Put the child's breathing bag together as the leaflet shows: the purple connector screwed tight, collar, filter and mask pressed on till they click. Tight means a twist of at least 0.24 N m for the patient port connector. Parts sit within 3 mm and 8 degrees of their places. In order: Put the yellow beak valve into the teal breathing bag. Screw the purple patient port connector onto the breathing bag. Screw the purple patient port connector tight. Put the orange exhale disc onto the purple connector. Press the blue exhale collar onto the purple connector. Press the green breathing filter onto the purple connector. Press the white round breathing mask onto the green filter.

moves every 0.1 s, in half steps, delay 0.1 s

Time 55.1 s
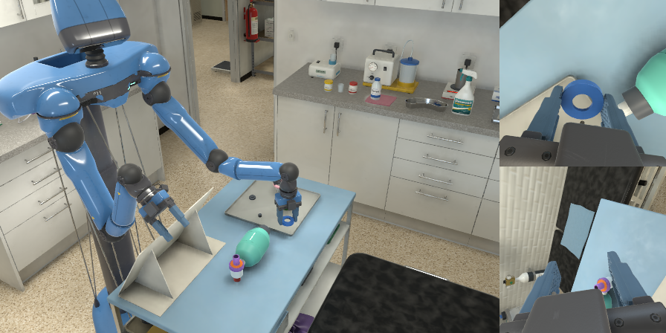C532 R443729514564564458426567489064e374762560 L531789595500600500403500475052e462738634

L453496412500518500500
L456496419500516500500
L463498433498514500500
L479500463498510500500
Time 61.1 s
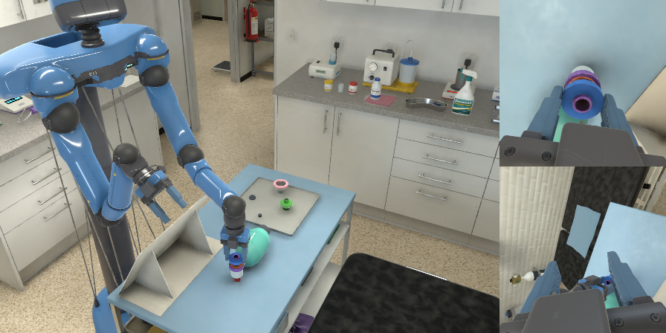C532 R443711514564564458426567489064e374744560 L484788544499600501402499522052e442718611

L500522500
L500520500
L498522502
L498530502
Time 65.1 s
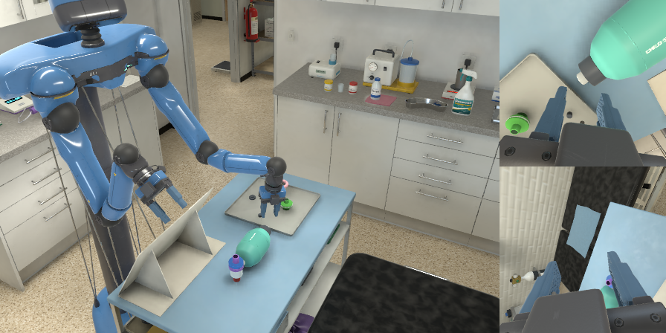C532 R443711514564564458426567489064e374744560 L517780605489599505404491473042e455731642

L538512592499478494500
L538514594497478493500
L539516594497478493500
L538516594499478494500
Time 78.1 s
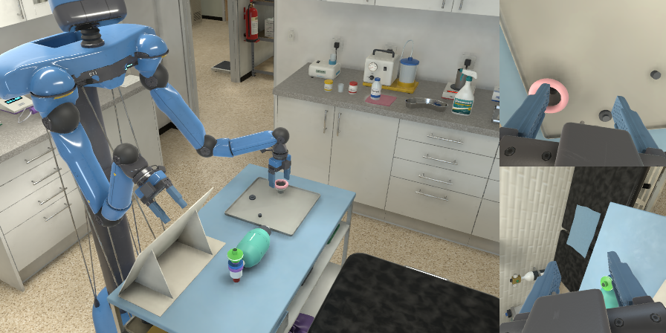C532 R443711514564564458426567489064e374744560 L530786671499600499430499428084e452738671

L507524557502486500500
L504514529
hold
L500500500500500498500
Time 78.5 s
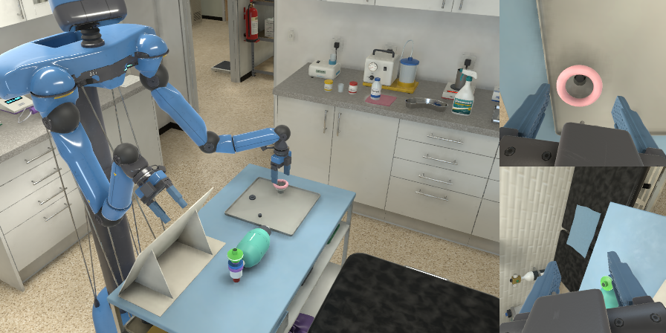C532 R443711514564564458426567489064e374744560 L532790682499600500436499423084e453737674

hold
L500504500
L502526502
L501548504
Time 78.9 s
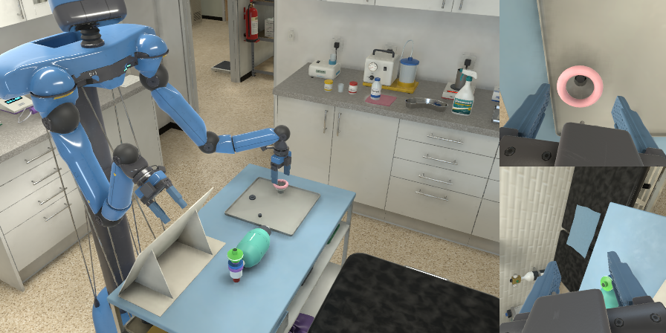C532 R443711514564564458426567489064e374744560 L532793682500600500436500423084e452737674

L499552504
L499542504500498500500
L500522502
hold
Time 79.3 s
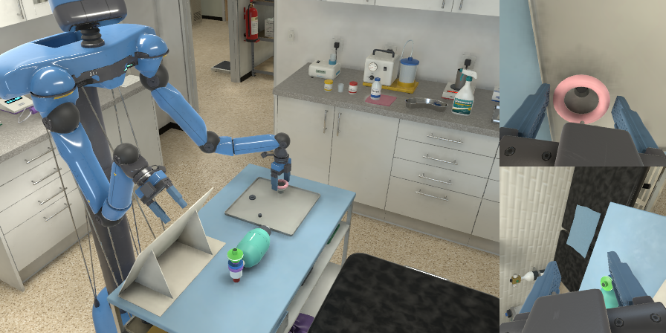C532 R443711514564564458426567489064e374744560 L532802682499600500437499422084e453737675

hold
L500500500500500500474
hold
hold
hold
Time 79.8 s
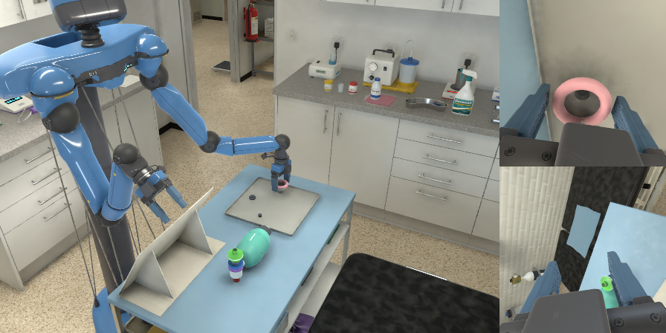C532 R443711514564564458426567489064e374744560 L532802682499600500437499422083e453737675

hold
hold
hold
hold
L495478483500504498500
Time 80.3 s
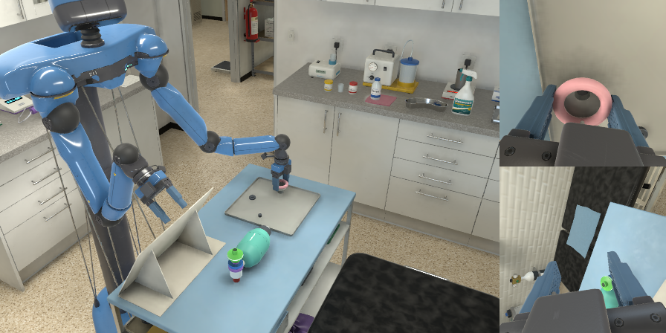C532 R443711514564564458426567489064e374744560 L532802682499600500437499422069e453737675

L490458461500510498500
L485454436500514498500
L479458416500518498500
L477460405498522498500
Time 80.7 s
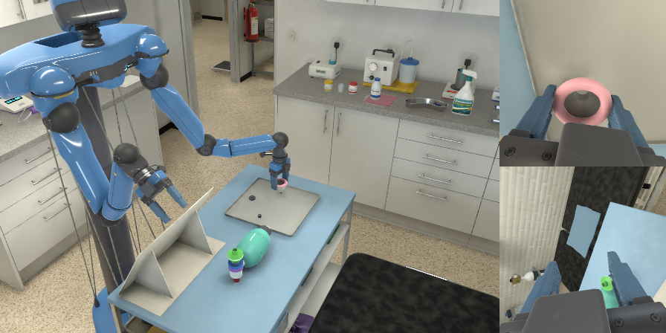C532 R443711514564564458426567489064e374744560 L529793669502600500429501429069e448740669

L477466403498524498500
L477470403498522498500
L477472403498522498500
L477470403498524498500
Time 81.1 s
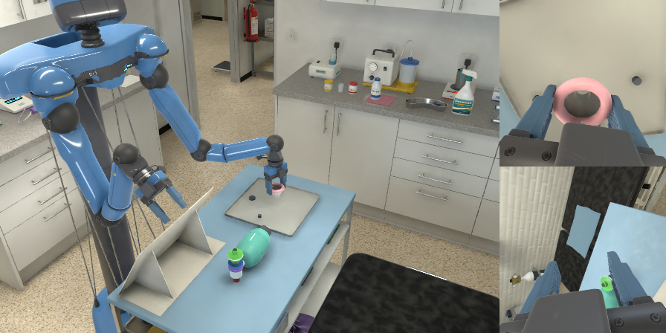C532 R443711514564564458426567489064e374744560 L524786648504600499418503442069e444741662

L475470403498524498500
L474472402498524498500
L474472402498524498500
L474472402498524500500
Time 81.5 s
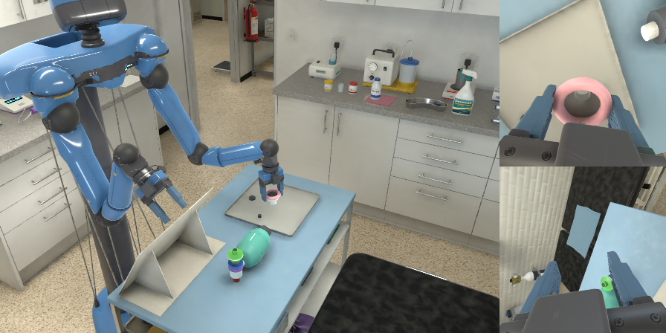C532 R443711514564564458426567489064e374744560 L518780626506600498409504459069e443741655

L474472402498524500500
L471472404498524500500
L469474404498522500500
L469474404498522500500
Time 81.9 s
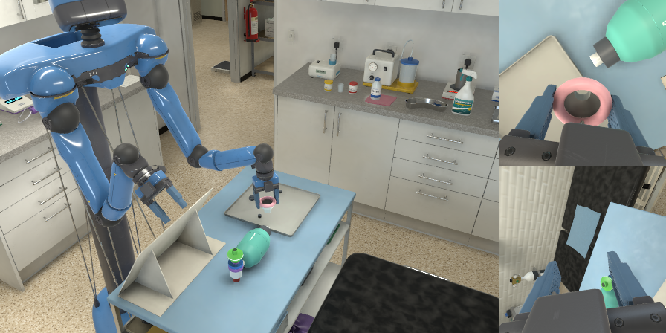C532 R443711514564564458426567489064e374744560 L512774605506600496403505475069e443739646

L467474405500522500500
L465472405500522500500
L463474404500522500500
L462476406500520502500
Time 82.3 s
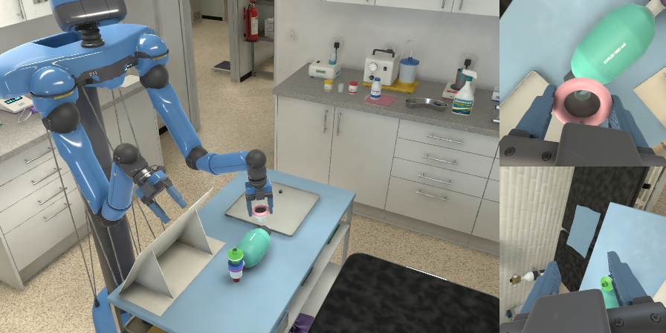C532 R443711514564564458426567489064e374744560 L504768584505600496400505492069e444735636

L460476408502520502500
L458476407502520502500
L456476407502520502500
L454476409502520502500
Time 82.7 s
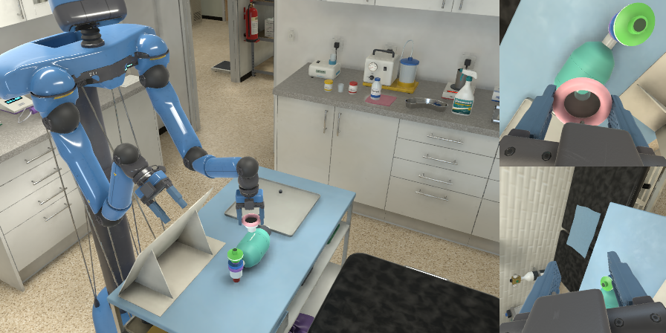C532 R443711514564564458426567489064e374744560 L495763563503600497400503507069e444727623

L453478411504518503500
L455482415504516503500
L455486421502516502500
L465496442502512502500
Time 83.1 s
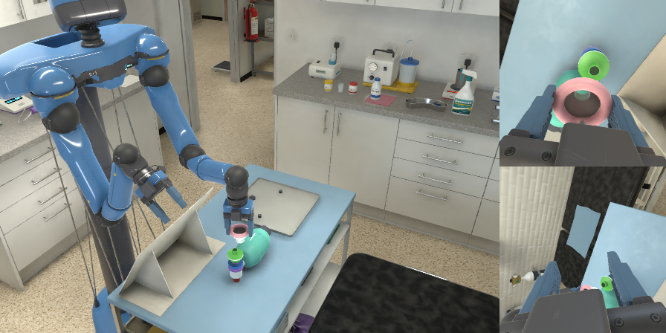C532 R443711514564564458426567489064e374744560 L485759544501600500402501521069e443717610

L479502463502508502500
L491502484
L496500497
hold
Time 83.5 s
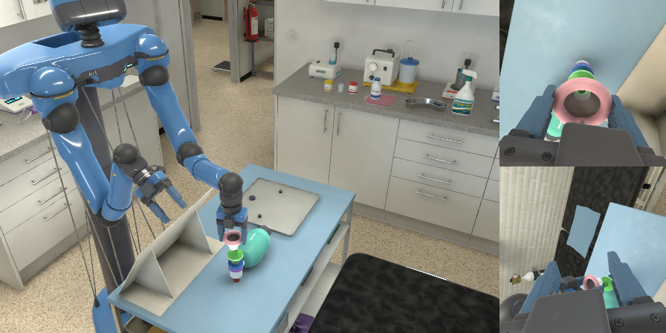C532 R443711514564564458426567489064e374744560 L482760539499600500403499524069e442714607

hold
L500500500
hold
L500500502
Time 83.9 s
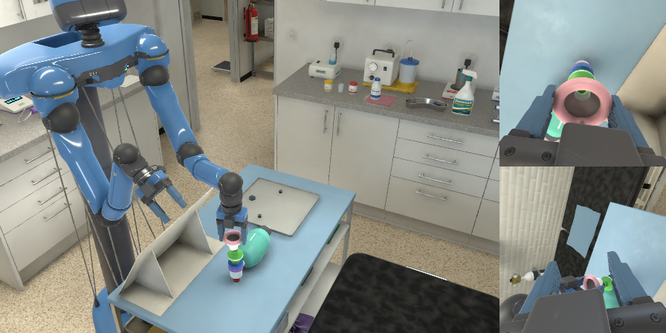C532 R443711514564564458426567489064e374744560 L482760539499600500403499524069e442714607

L501502513
L503506523500498500500
L503512523500496500500
L501516515
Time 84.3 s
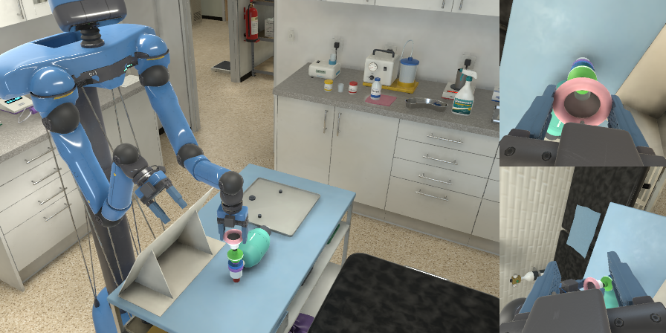C532 R443711514564564458426567489064e374744560 L483761543500600500403500523069e442717610

L501520506
L500518502
L500512500
L500508500
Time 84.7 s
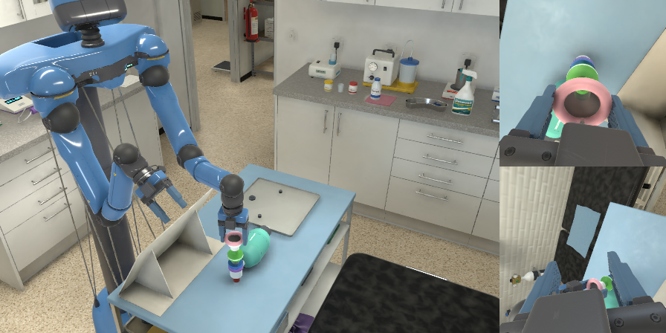C532 R443711514564564458426567489064e374744560 L483765544500600500403500522069e441718611

hold
L500502502
hold
L500502500
